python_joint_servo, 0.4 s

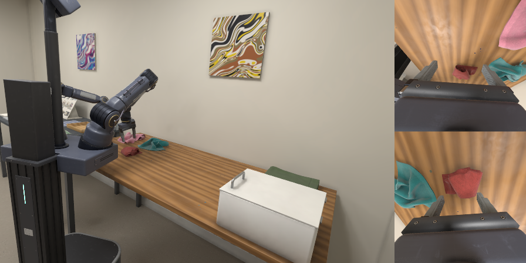R joints 9 48 30 111 -73 51 9, 451 -117 119, 15 -8 -99, -88 44 -17, 80. L joints 24 66 51 77 -45 69 -83, 527 82 141, -19 -38 -91, 89 -45 0, 110. Torso joints 593. Base. Camera -897 -864 550, 96 18 -23, 21 -98 8
right.servo_j([0.152, 0.846, 0.525, 1.938, -1.282, 0.882, 0.159])
right.gripper.move(0.080)
left.servo_j([0.414, 1.154, 0.884, 1.348, -0.779, 1.212, -1.450])
left.gripper.move(0.110)
torso.move(0.593)
base.move(0.000, 0.000, 0.000)

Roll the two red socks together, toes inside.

right.servo_j([0.131, 0.877, 0.486, 1.956, -1.351, 0.849, 0.231])
right.gripper.move(0.099)
